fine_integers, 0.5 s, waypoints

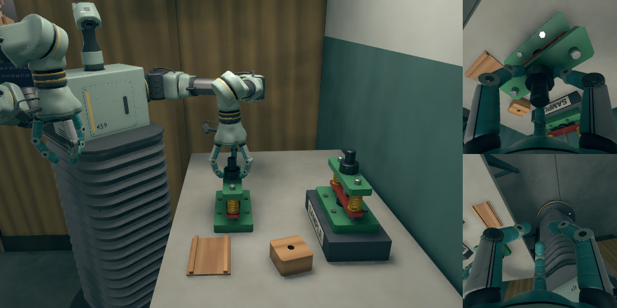R 412 -256 290, 1 0 -100, -100 -1 -1, 35, tips 0 -26 146, 22 13 147, -22 13 146. L 514 143 144, 3 0 -100, -61 79 -1, 54, tips 0 35 146, 31 -17 146, -30 -17 146. Base. Camera 1150 -477 563, -66 64 -38, 70 71 -3
41210,-25564,28974,-22246,22090,-15,3500,0,-2554,14621,2215,1281,14671,-2197,1268,14627,51424,14299,14407,-10085,29469,-92,5385,0,3475,14641,3061,-1742,14638,-3037,-1703,14627,0,0,0

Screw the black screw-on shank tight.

41205,-25555,28978,-22250,22094,-33,3508,0,-2479,14639,2226,1280,14666,-2197,1261,14603,51354,14289,14358,-11645,28880,-60,4806,0,2975,14641,2661,-1542,14638,-2637,-1503,14627,-6,14,-5
